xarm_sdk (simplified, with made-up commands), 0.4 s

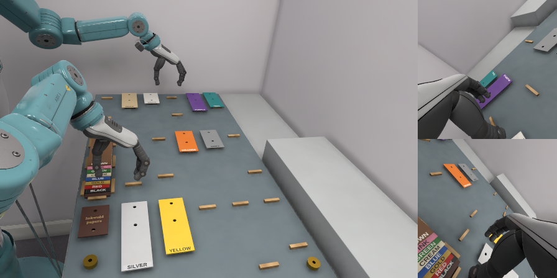R 385 -89 87, -8 -10 -99, 100 -2 -8, 65, tips 15 7 124, 21 87 125, 4 87 126. L 560 406 103, 0 0 -100, -100 0 0, 65, tips 15 -7 124, 22 -86 126, 4 -87 126. Base. Camera 413 -629 512, 26 81 -52, 97 -24 10
right.set_servo_cartesian([384.9, -88.6, 87.3, -175.6, 5.6, 89.3])
right.set_gripper_position(579)
right.move_thumb(15.3, 6.7, 124.4)
right.move_index(21.2, 87.0, 125.2)
right.move_middle(3.9, 87.3, 125.6)
left.set_servo_cartesian([560.3, 406.4, 103.2, -180.0, 0.0, -89.9])
left.set_gripper_position(576)
left.move_thumb(15.0, -6.6, 124.4)
left.move_index(21.7, -86.5, 125.7)
left.move_middle(3.6, -86.9, 125.5)
base.move(0.0, 0.0, 0.0)

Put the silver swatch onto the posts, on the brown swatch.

right.set_servo_cartesian([409.1, -178.5, 78.2, -179.1, 1.2, 89.7])
right.set_gripper_position(581)
right.move_thumb(15.4, 6.8, 124.4)
right.move_index(21.0, 87.3, 125.1)
right.move_middle(3.9, 87.5, 125.6)
left.set_servo_cartesian([560.2, 406.4, 103.0, -180.0, 0.1, -89.9])
left.set_gripper_position(577)
left.move_thumb(14.8, -6.6, 124.3)
